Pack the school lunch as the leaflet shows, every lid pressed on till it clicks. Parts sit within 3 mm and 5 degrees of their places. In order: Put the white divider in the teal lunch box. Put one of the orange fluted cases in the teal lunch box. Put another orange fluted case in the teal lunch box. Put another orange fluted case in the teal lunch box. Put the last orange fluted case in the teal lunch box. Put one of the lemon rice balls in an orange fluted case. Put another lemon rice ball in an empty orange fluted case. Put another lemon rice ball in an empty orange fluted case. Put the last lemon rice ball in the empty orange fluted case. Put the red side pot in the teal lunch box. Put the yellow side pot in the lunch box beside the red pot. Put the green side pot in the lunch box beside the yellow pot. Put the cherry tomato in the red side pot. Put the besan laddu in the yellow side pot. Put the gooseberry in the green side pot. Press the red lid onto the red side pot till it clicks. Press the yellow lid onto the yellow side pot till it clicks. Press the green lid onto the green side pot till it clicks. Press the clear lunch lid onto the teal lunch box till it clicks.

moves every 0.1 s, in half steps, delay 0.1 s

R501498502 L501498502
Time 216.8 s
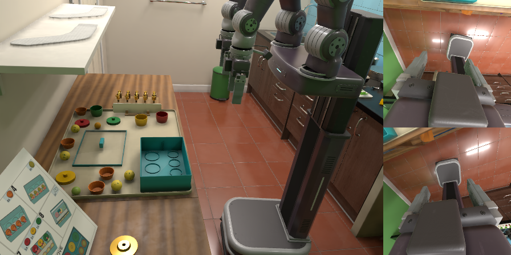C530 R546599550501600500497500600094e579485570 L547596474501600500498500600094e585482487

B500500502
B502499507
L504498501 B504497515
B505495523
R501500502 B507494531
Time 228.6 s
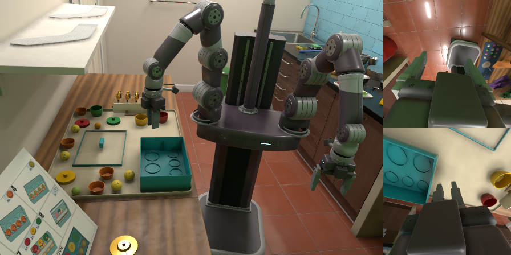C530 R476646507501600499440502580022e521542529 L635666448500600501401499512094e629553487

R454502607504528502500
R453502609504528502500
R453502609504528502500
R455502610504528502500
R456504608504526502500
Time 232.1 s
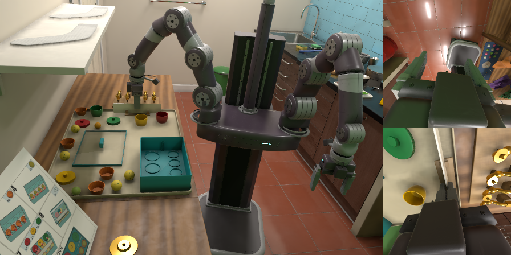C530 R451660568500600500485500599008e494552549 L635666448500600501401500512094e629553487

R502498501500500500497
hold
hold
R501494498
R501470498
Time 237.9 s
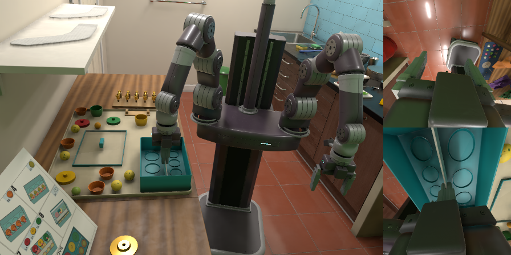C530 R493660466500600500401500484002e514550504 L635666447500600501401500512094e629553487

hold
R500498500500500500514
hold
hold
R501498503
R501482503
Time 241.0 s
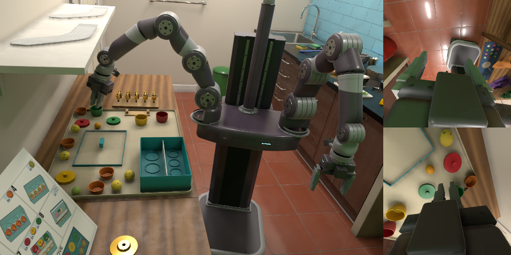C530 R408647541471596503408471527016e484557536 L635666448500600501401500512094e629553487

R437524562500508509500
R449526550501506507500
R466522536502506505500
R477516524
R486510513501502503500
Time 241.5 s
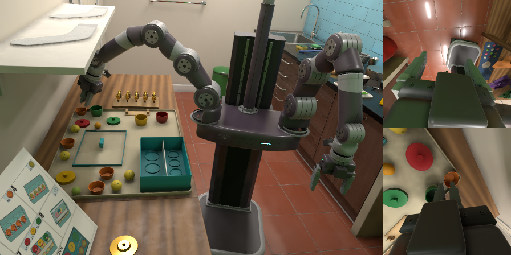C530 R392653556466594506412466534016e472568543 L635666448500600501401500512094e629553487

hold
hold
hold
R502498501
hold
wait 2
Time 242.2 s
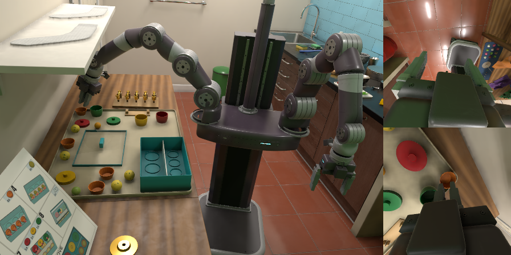C530 R391655557465593506413465534016e471568543 L635666448500600501401500512094e629553487

hold
R503496499
hold
hold
R503498499
hold
R503498499500500500484
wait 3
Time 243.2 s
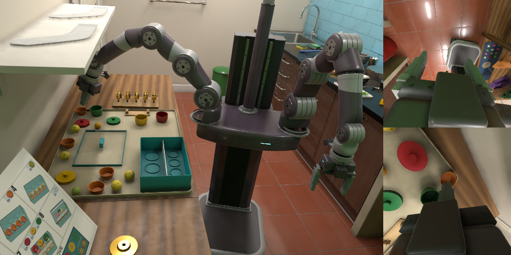C530 R391654556465594506413465534000e471568543 L635666448500600501401500512094e629553487

R499500502
R494514504
R487530507
R486540506
R487536504499500502500
R490526502
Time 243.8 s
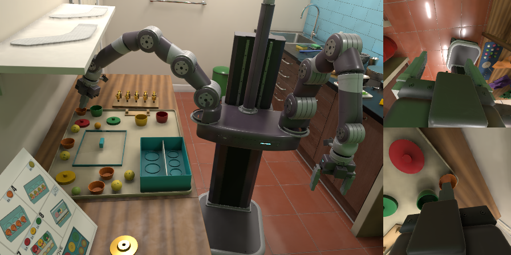C530 R389660557465594506413466534000e468572544 L635666448500600501401500512094e629553487

R495516502
hold
hold
R503498499
hold
R502498501500500500512
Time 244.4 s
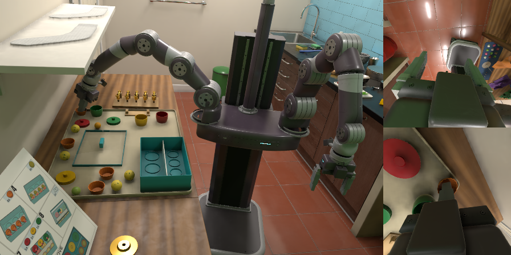C530 R387664558465593506413465535000e466575544 L635666448500600501401500512094e629553487

R500498500
hold
hold
R502494501
R503470499
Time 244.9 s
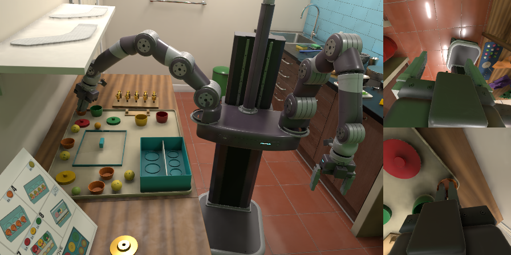C530 R387664558465593506413465535010e466575544 L635666448500600501401500512094e629553487

R507440495
R527424478500498500500
R549426458500494500500
R566448437500492500500
R578472423500490500500
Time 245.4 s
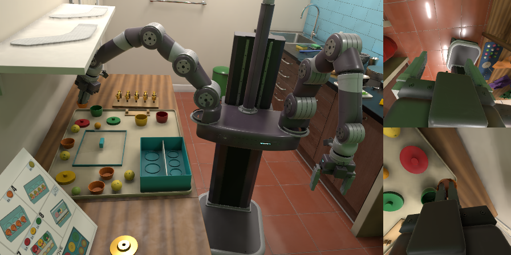C530 R392651553464593505412465533010e473566542 L635666448500600501401500512094e629553487

R585488418499488497500
R587492419499488497500
R588492419498488499500
R589490418498490499500
R589490418499490497500
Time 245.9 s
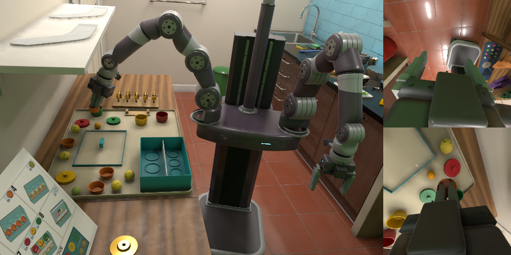C530 R413647533463593502410464525011e490553533 L635666448500600501401500512094e629553487

R588490417499488497500
R588490417498488499500
R587490419498488499500
R587492419499488497500
R588492417499488497500
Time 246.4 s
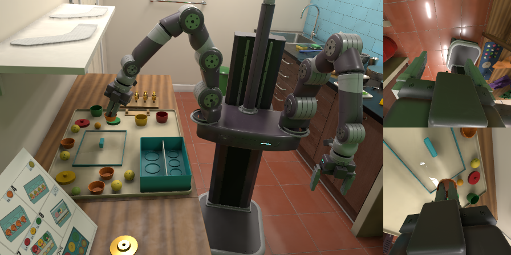C530 R435644513463593499408464516011e507547527 L635666448500600501401500512094e629553487

R589492415499488497500
R589492418496488498500
R588492417496488498500
R589494418499488497500
R589496418499488497500e520494492
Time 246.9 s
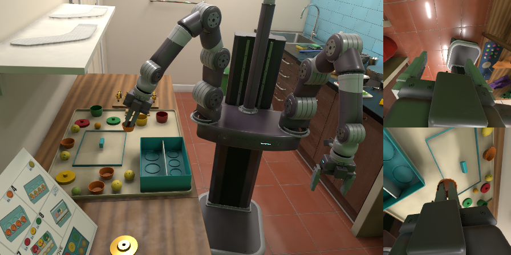C530 R457642492463593495407464507011e520544526 L635666448500600501401500512094e629553487

R589498418497488496500e514494487
R589502418497488496500e510498480
R588506419499488497500e507504474
R588508419499488497500e507506465
R587510419499488497500e504508457
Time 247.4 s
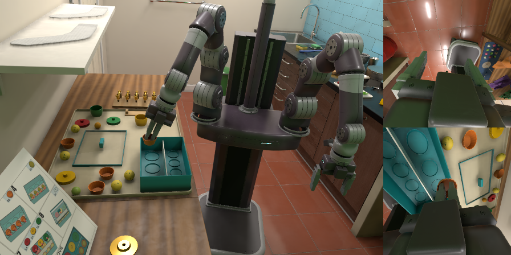C530 R479642471464593492407464498011e524544522 L635666448500600501401500512094e629552487

R585510422497488496500e506510454
R580510427497490496500e510510454
R570508437499492497500e511510456
R555506450498492499500e510510463
R541504465498494499500
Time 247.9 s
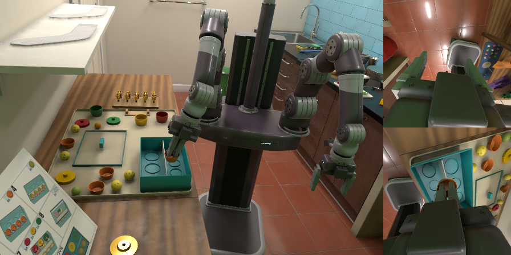C530 R501644451465593489407464489011e527547509 L635666447500600501401500512094e629552487

R526504480
R512502490499498497500
hold
hold
R501498503
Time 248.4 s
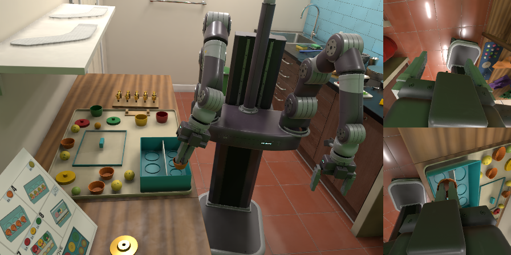C530 R505645446466593488407465487011e528548507 L635666447500600501401500512094e629552487

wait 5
R498500504
hold
hold
hold
R496520503
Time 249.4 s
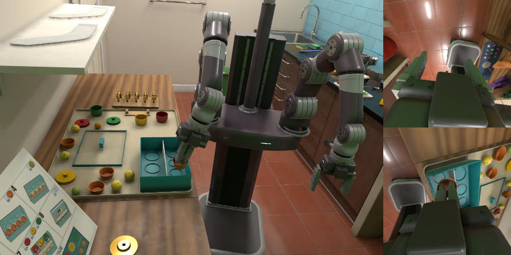C530 R505645446467593488407465487011e528547507 L635666447500600501401500512094e629552487

R492542503
R492558503
R496562503
R500552504
R500540504
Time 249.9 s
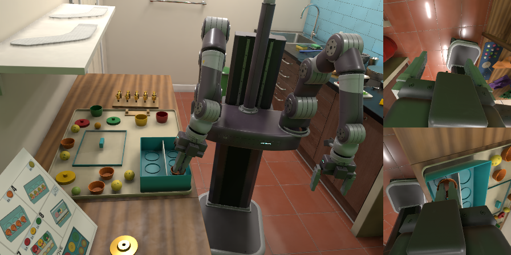C530 R504658447466593488407465487011e527552498 L635666447500600501401500512094e629552487

R501528503
R501520503
hold
R499502502
hold
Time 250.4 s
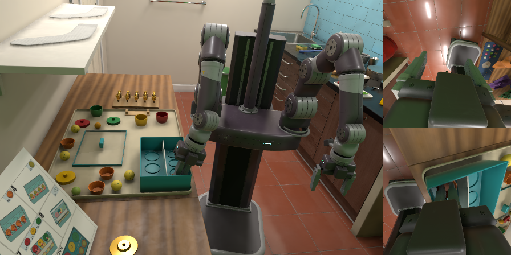C530 R504663447466593487407465487011e527555496 L635666448500600501401500512094e629552487

hold
R499500502500500500495
R499500502500500500495
R499500502500500500495
hold
R505484503
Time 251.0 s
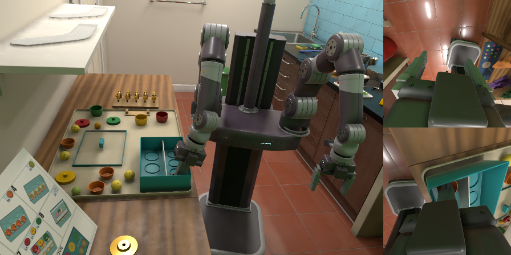C530 R504664447467593487407465487000e527555495 L635666447500600501401500512094e629552487

R514460507
R506440514
R481434519
R448448527
R419468535
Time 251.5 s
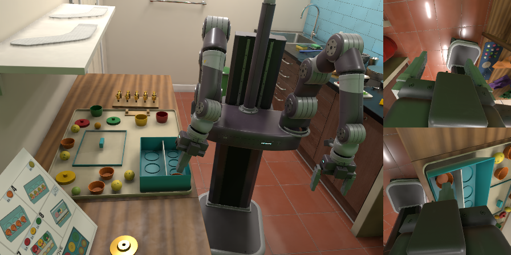C530 R504653449467593487407465487000e527550504 L636666448500600501401500512094e629552487

R403484540503500499500
R398486542
R397488544
R395488543
R394492545502502501500
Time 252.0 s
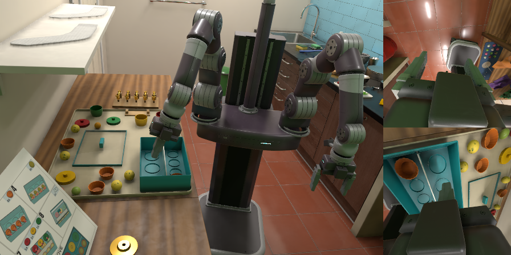C530 R478648460468594488407467486000e518547512 L635666448500600501401499512094e629552487

R394496545
R394502545503500499500
R394506545
R396508545
R396510545
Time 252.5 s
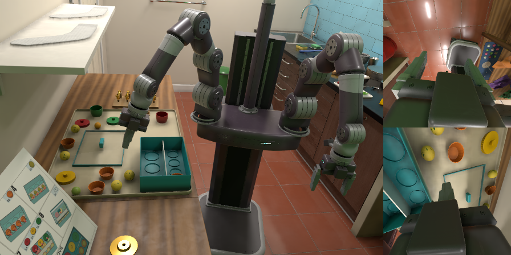C530 R451649470471595489406469486000e505549512 L635666448500600501401500512094e629552487

R397510544502502501500
R397510544
R397510544502500501500
R398512546502500501500
R401512544
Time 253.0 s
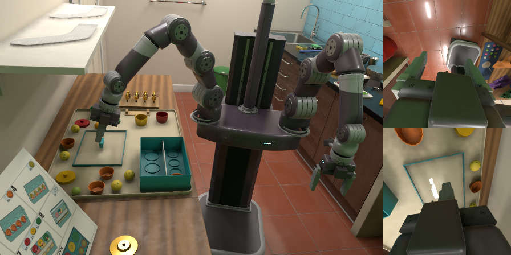C530 R428651479472595489406470486000e492555512 L635666448500600501401500512094e629552487

R405510541502502501500
R416508536
R432508532
R450504524
R467502517502500501500
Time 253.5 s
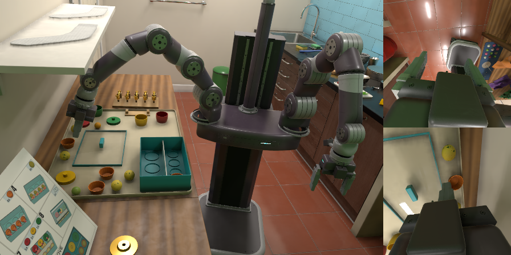C530 R405654489472596490405471486000e477564515 L635666448500600501401500512094e629552487

R480500508
R492498503
R499498502
hold
hold
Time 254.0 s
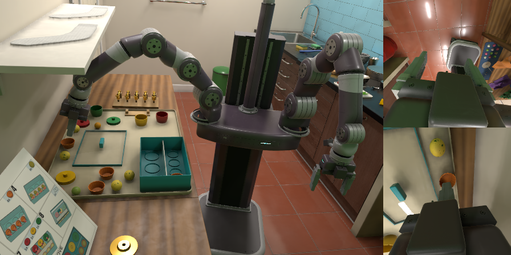C530 R400655491472596491405471486000e473567515 L635666448500600501401500512094e629552487

hold
hold
hold
R504496500
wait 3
R496514503
R490532502
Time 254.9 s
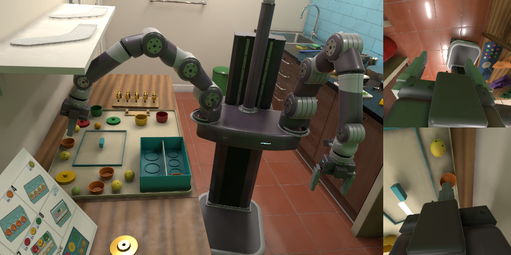C530 R400655491472596491405471486000e474567515 L635666448500600501401500512094e629552487

R488538501
R491534500
R496524500
R497516501
R500506500
